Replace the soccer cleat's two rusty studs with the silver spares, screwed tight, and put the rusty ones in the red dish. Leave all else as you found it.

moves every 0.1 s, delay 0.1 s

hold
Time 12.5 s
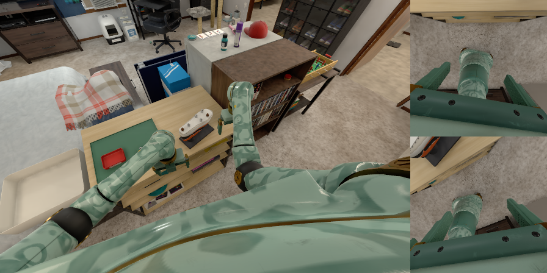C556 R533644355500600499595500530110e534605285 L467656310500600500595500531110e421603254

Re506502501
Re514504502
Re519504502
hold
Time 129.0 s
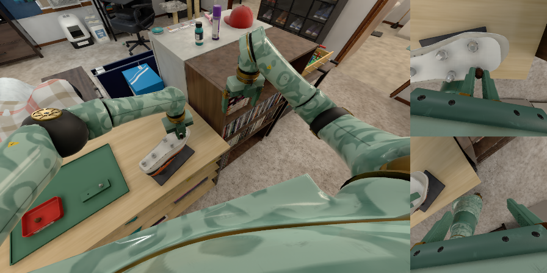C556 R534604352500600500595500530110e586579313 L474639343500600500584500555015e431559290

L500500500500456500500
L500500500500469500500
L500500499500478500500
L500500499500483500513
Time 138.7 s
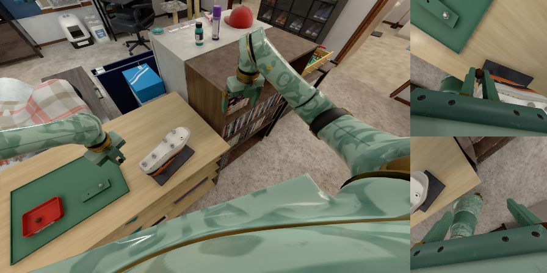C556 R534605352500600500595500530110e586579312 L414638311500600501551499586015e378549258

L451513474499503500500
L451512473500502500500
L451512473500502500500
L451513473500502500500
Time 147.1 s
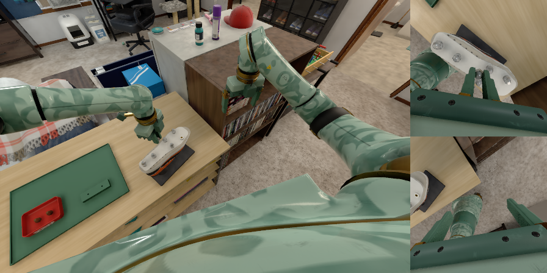C556 R534604352500600500595500530110e586579313 L455629333500600500524500597015e409544286

L539503519501489500500
L530502514501489500500
L520501510501490500500
L510501505
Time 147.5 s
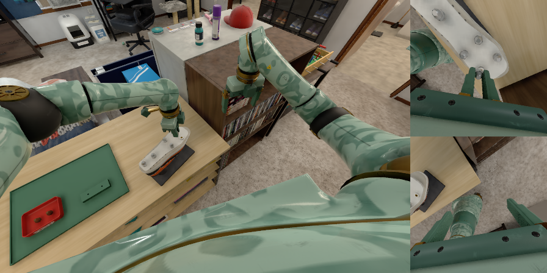C556 R534604352500600500595500530110e586579313 L470630341500600500510500599015e427547292

hold
hold
L499499500500499500500
hold
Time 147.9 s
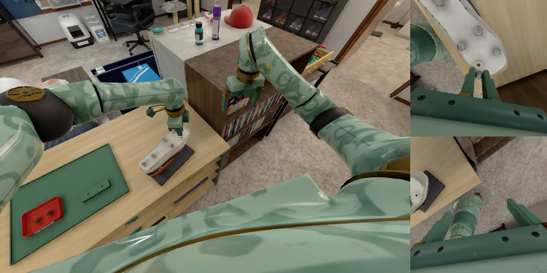C556 R534604352500600500595500530110e586579313 L474631343500600501503499600015e430548292

hold
L500508499
L499516499
L499518499
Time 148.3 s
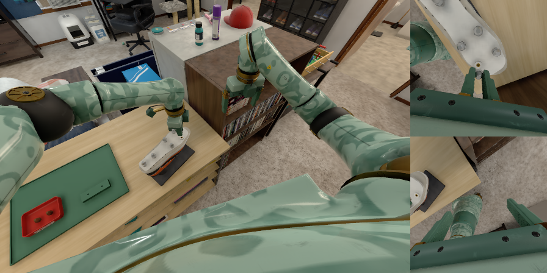C556 R534604352500600500595500530110e586579313 L474632343500600500502500600015e430549292

L500514500
L500510499
L500506499
L500503500
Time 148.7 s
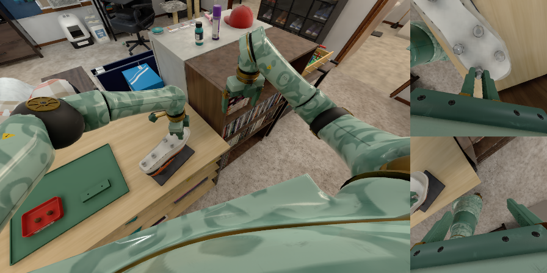C556 R534604352500600500595500530110e586579313 L474638343500600500502500600015e432553292

L500503500500504500500
L500501500500523500500
L500501500500543500500e499504499
L500501500500553500500
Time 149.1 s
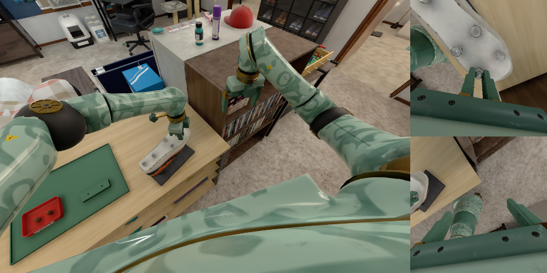C556 R534604352500600500595500530110e586579313 L474639343500600500515500599015e432555292

L500501499500556500500
L500501499500556500500
L500501499499556500500
L500501499500556500500e500506499
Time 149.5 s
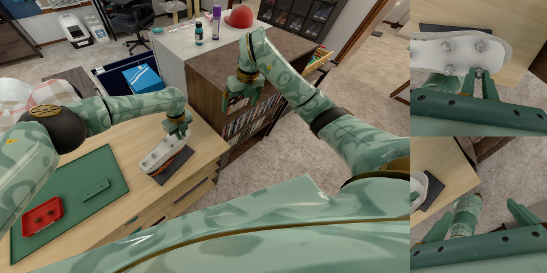C556 R534604352500600500595500530110e586579313 L474639343500600500574499567015e431557291

L500501499500556500500
L500501499499556500500
L500501499499556500500
L500501499500556500500
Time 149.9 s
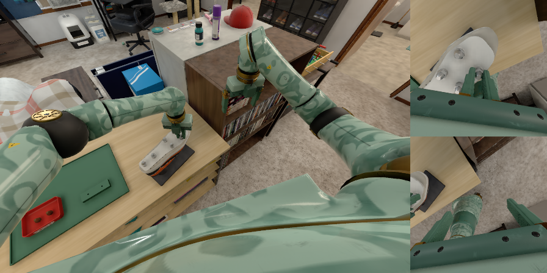C556 R534604352500600500595500530110e586579313 L474639343500600500599500483015e431560290

L499501499500555500500e501504500
L499501499499555500500
L499501499500556500500
L499501499500556500500
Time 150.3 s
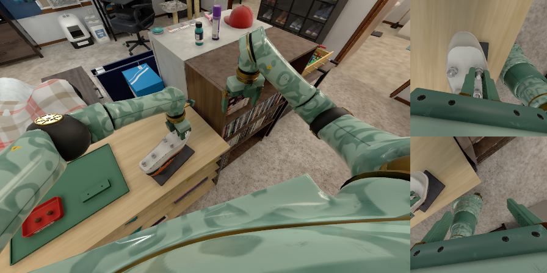C556 R534604352500600500595500530110e586579313 L474639343500600500556500417015e431562289

L499501500500556500500
L499501500500556500500e501503499
L499501500500556500500
L499501500500555500500
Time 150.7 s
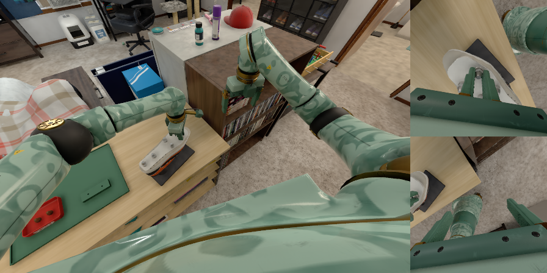C556 R534604352500600500595500530110e586579313 L474640343500600500489500401015e431564289

L499501500500555500500
L499501500500555500500
L499500500500555500500e499502500
L499500500500555500500
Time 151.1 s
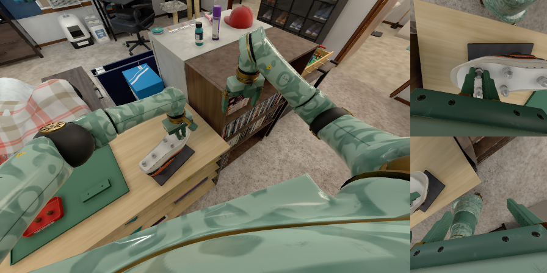C556 R534604352500600500595500530110e586579313 L474640343500600500415500448015e431566288

L499500500500556500500
L499500500500556500500
L500499500500552500500
L500499500500533500500
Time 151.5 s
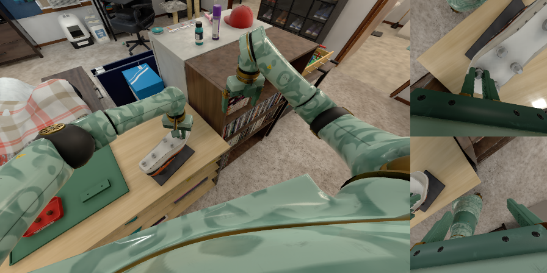C556 R534604352500600500595500530110e586579313 L474639342500600500403500525015e431567287

hold
L500499500500502500500
hold
hold
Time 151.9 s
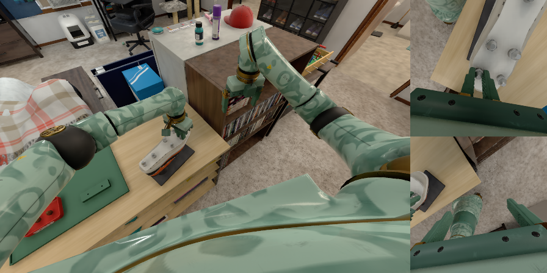C556 R534604352500600500595500530110e586579313 L474639342500600500415500552015e431567287

L500499500500500500513
hold
hold
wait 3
L500500500501478500500e499496501
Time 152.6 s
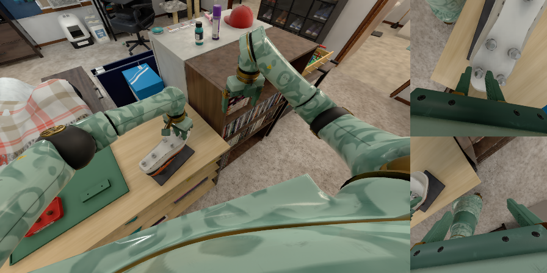C556 R534604352500600500595500530110e586579313 L474639343500600500415500552028e431567287

L500500500501455500500
L500499500500445500500
L500500499500445500500
L500500499500444500500
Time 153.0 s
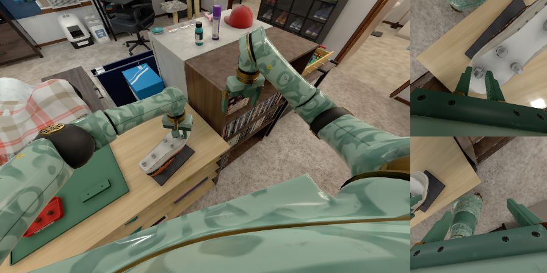C556 R534604352500600500595500530110e586579313 L474639343500600501401499514028e431566288

L500499499500444500500e500494502
L500499500500445500500
L500499500500445500500
L500500499500445500500
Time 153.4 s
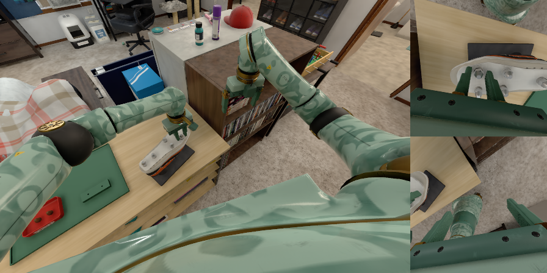C556 R534604352500600500595500530110e586579313 L474640343500600500428500431028e431565288

L500500499500444500500
L500500499500445500500e500494502
L500499500500445500500
L500499500500445500500
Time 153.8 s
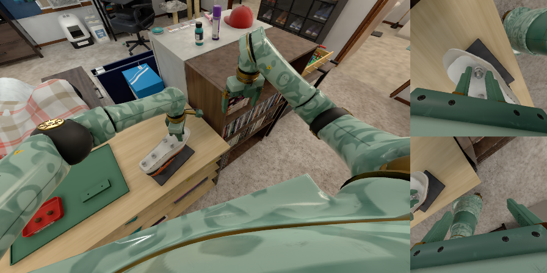C556 R534604352500600500595500530110e586579313 L474640343500600500500500400028e431563289

L500499499500445500500
L500499499500444500500
L500500499500444500500e501493503
L500500500500445500500
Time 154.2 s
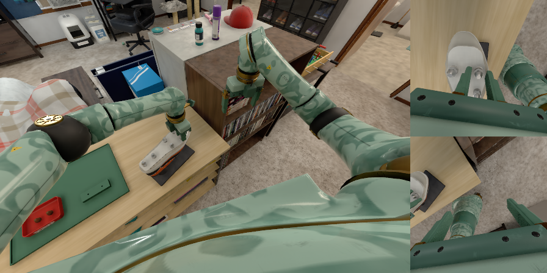C556 R534604352500600500595500530110e586579313 L474639343500600500572500431028e431562289

L500499500500445500500
L500499499500445500500
L500499499500445500500
L500499500500445500500
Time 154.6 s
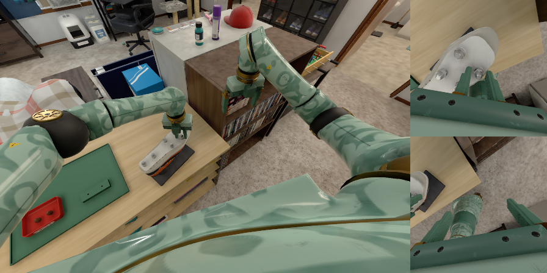C556 R534604352500600500595500530110e586579313 L474640342500600500600500504028e431559290

L500500500500444500500e502492502
L500500499500444500500
L500499500500444500500
L500499500501445500500
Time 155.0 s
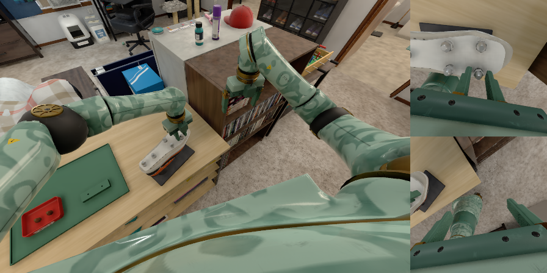C556 R534604352500600500595500530110e586579313 L474640343500600500566500575028e432556291

L500499499501449500500
L500500499500467500500
L500500500500487500500
hold
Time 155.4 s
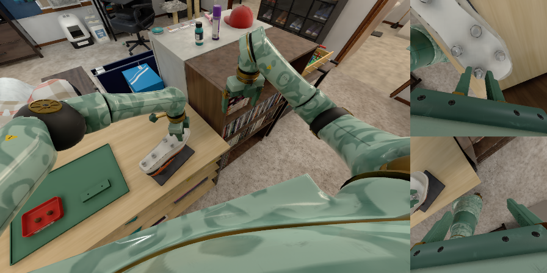C556 R534604352500600500595500530110e586579313 L474639343500600501507499600028e432554291

L500499499500500500472
hold
hold
hold
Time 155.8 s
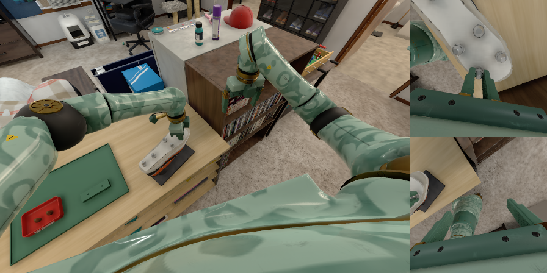C556 R534604352500600500595500530110e586579313 L474639343500600500502500600015e432554291

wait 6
L500498500500524500500e500499500
L500499500500547500500
L500499500500557500500
L500498500500557499500
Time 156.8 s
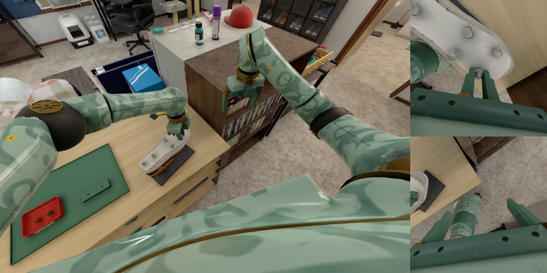C556 R534604352500600500595500530110e586579313 L474640342500600500535500594015e432555291

L500498500500557500500
L500498500500558500500
L500499500500558500500e499503499
L500499500500558500500
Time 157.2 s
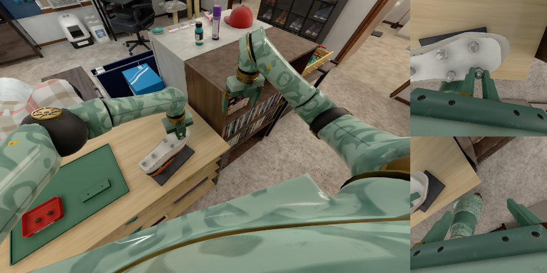C556 R534604352500600500595500530110e586579313 L474640342500600500593500538015e431559290

L500499499500558500500
L500499499500557500500
L500499499499557500500
L500498499500558500500
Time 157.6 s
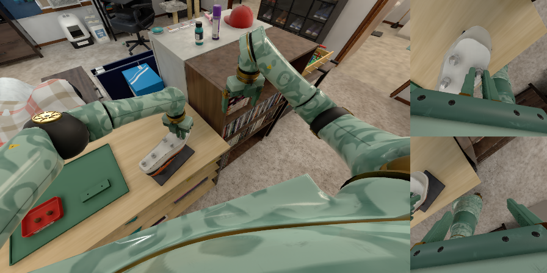C556 R534604352500600499595500530110e586579313 L474639342500600500590500456015e431560289

L499498499500557500500e500502499
L499499499500557500500
L499499500500558500500
L499499500500558500500
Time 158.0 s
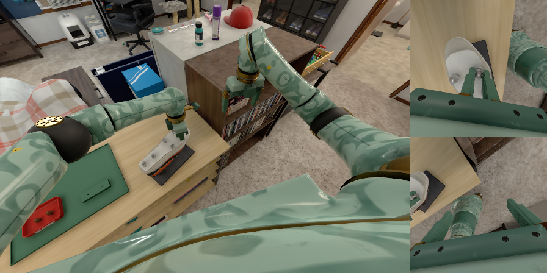C556 R534604352500600500595500530110e586579312 L474640342500600500528500404015e431563289

L499499500500558500500
L499499500500557500500e499501500
L499499500500557500500
L499499500500558500500
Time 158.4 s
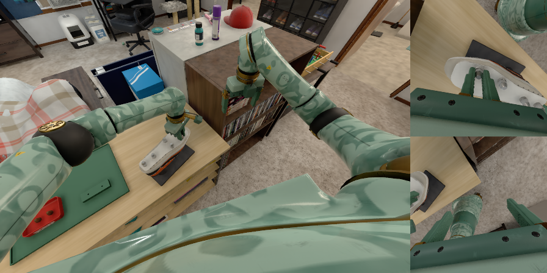C556 R534604352500600500595500530110e586579313 L474640343500600500447500415015e431565288

L499499500500558500500
L499499500500557500500
L499499500500557500500
L500499500500556500500e499500499
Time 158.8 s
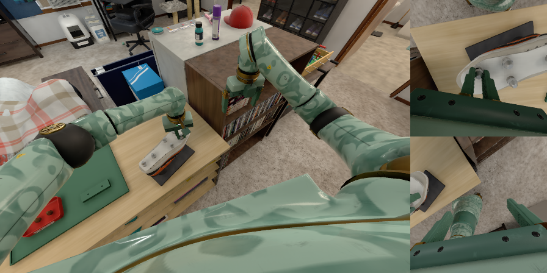C556 R534604352500600500595500530110e586579313 L474640342500600500402500482015e431566288

L500499500500546500500
L500499500500534500513
L500499500500519500500
hold
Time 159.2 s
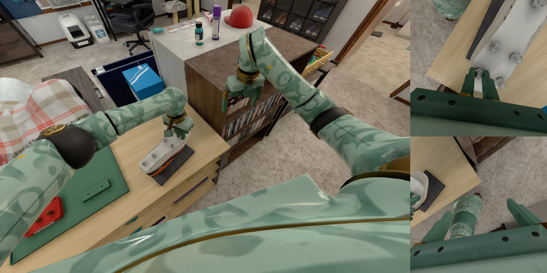C556 R534604352500600500595500530110e586579313 L474640343500600500412500547024e431567287

L500499499
hold
hold
hold
L500500500500477500500
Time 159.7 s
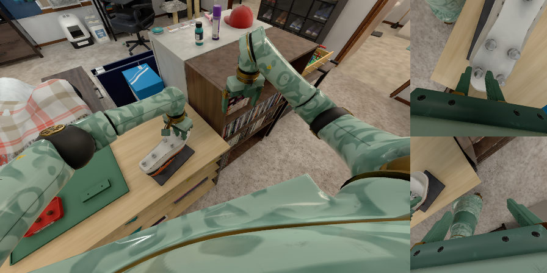C556 R534604352500600500595500530110e586579313 L474639343500600500415500552028e431567287

L500500500500454500500
L500500499500445500500
L500499499500444500500e500495502
L500499499500443501500
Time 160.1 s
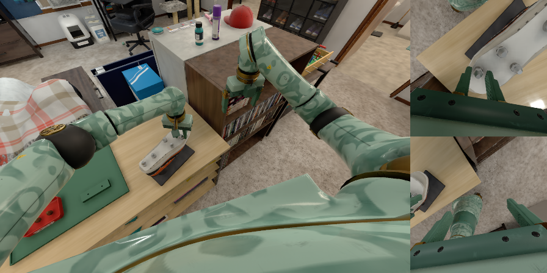C556 R534604352500600500595500530110e586579313 L474639343500600500400500503028e431567287

L500499500500443501500
L501500499500444500500
L500500499501444500500
L500500499500444500500e499494502
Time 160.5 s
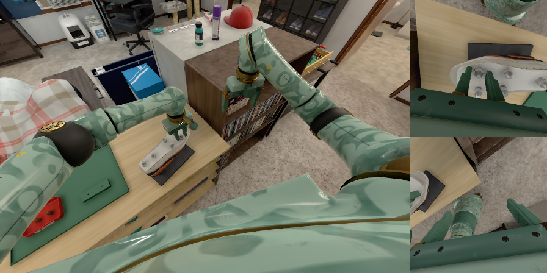C556 R534604352500600500595500530110e586579313 L474640343499600500423499436028e431565288

L500499500500444500500
L500499500500443500500
L500500499500443500500
L500500499500444500500
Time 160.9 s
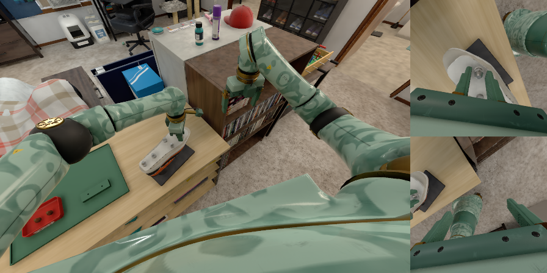C556 R534604352500600500595500530110e586579313 L474639342500600500504500400028e431563289

L500499500500444500500e501494502
L500499500500444500500
L500499500500444500500
L500500499500444500500
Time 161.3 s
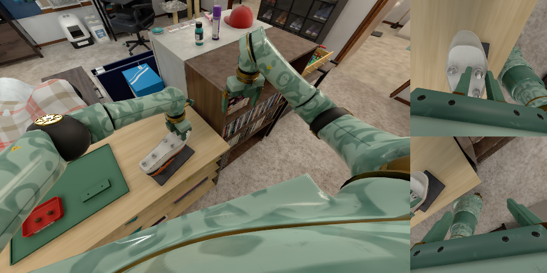C556 R534604352500600500595500530110e586579313 L474640343500600500576500434028e431561289

L500499499500444500500e501493503
L500499499500444500500
L500499500500443500500
L500500500500443500500
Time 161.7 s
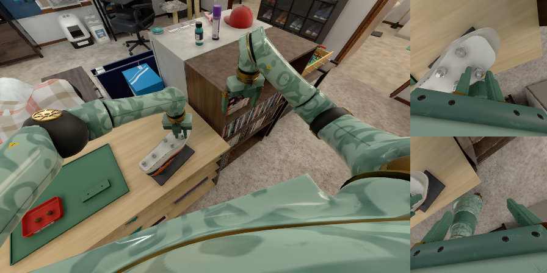C556 R534604352500600500595500530110e586579313 L474639342500600500599500510028e431559290

L500500500500444500500
L500500499500444500500e502491502
L500499499500444500500
L500499500501444500500
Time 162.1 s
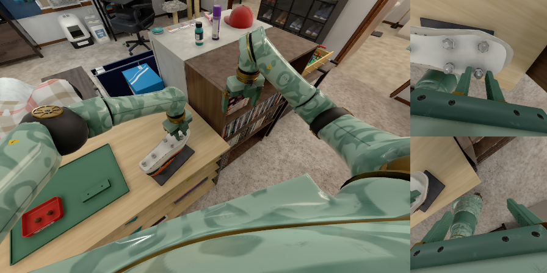C556 R534604352500600500595500530110e586579313 L474640343500600500568500573028e432557291

L500500500501447500500
L500499500500466500500
L500499499500487500500
hold
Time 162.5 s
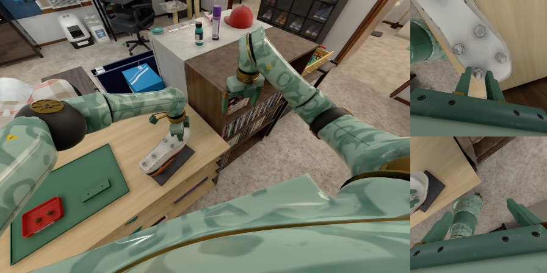C556 R534604352500600500595500530110e586579313 L474640343500600500495500600028e433554291

L500500499500501500472
hold
hold
hold
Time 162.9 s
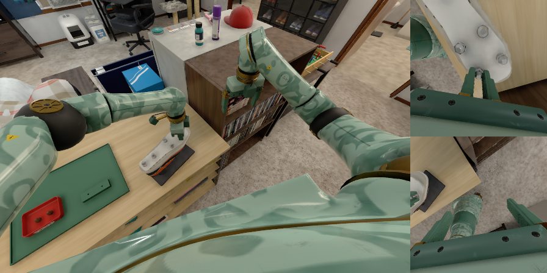C556 R534604352500600500595500530110e586579313 L474640343500600500494500600015e433554292

hold
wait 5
L501501500500523500500
L501501500500546500500
L501500500500557499500e498506499
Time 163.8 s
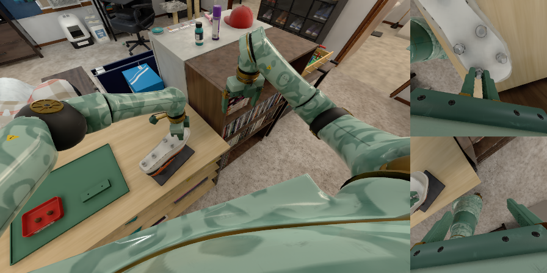C556 R534604352500600500595500530110e586579313 L474640343500600500506500600015e433555291

L501500500500558499500
L501500499500558500500
L501500499500558500500
L501500499499558500500
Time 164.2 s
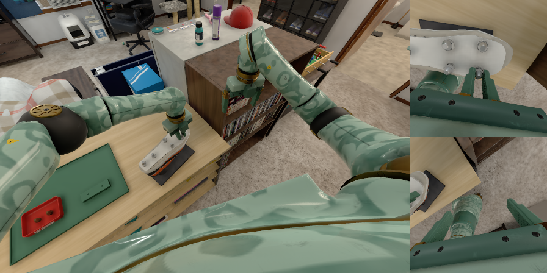C556 R534604352500600500595500530110e586579313 L474639343500600500570499571015e431557291

L501500499499558500500e501504498
L501500499500558500500
L500500499500558500500
L500500499499558500500
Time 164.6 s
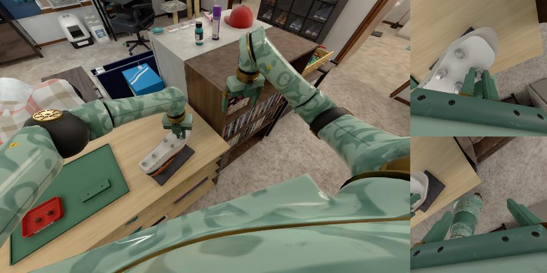C556 R534604352500600500595500530110e586579313 L474640343500600500600500495015e431560290

L500500499500558500500
L500500499500558500500
L500500499500557500500e501503500
L500500499500557500500
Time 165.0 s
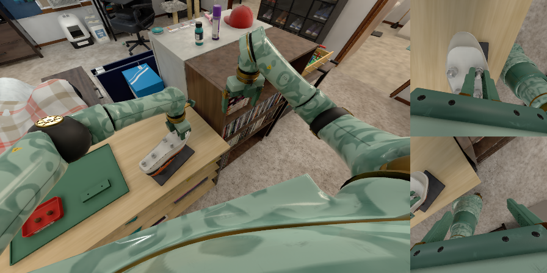C556 R534604352500600500595500530110e586579313 L474640342500600500554500416015e431563289

L500500499500557500500
L500500500499558500500
L500500500500558500500
L500500500500558500500e500502499
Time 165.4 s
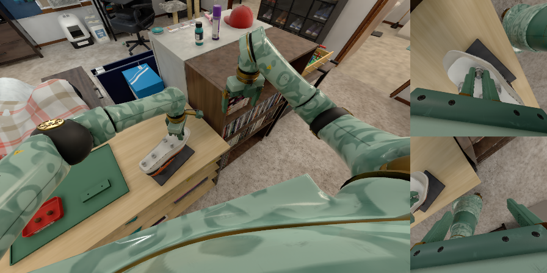C556 R534604352500600500595500530110e586579313 L474640342500600500474499403015e431564288

L500500500500557500500
L500500500500557500500
L500500500500558500500
L500500500500558500500
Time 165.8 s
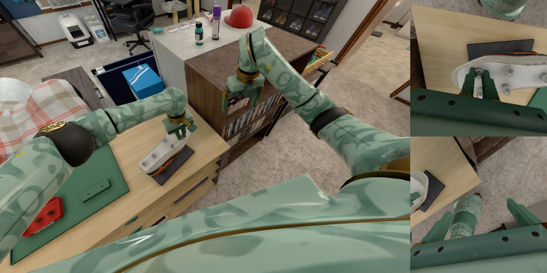C556 R534604352500600500595500530110e586579313 L474640343499600500411499454015e431566288

L500500500500555500500e499501499
L500500500500544500500
L500500500500531500500
L500500500500523500500
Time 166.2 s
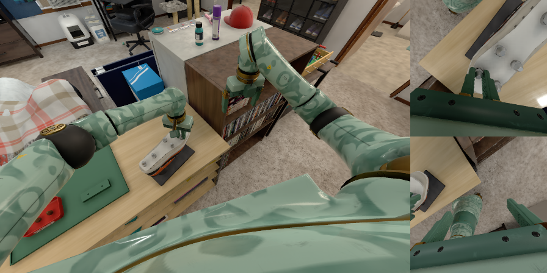C556 R534604352500600500595500530110e586579313 L474640343499600500404499528015e431567288

L500500500500517500513
L500500500500510500500
hold
hold
